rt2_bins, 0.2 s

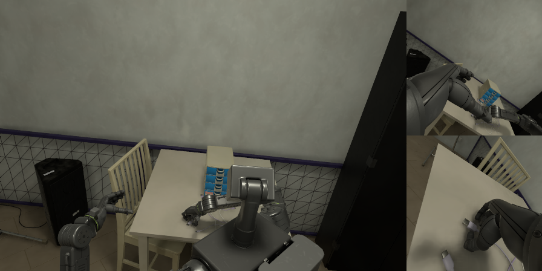R 501 -195 3, 0 1 -100, 99 17 0, 19, tips 13 18 91, 14 62 92, 5 37 62, -8 34 55, -18 32 50. L 426 183 387, -19 -96 -18, -97 21 -8, 81, tips 13 10 103, 18 -89 104, 3 -90 105, -11 -90 102, -24 -88 86. Camera -283 530 1061, 64 -62 -46, -66 -74 8

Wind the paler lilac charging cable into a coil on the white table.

0 128 128 125 128 128 128 195 128 128 128 128 128 128 128 128 128 128 128 128 128 128 128 128 128 128 128 128 128 0 128 128 128 128 128 128 128 128 128 128 128 128 128 128 128
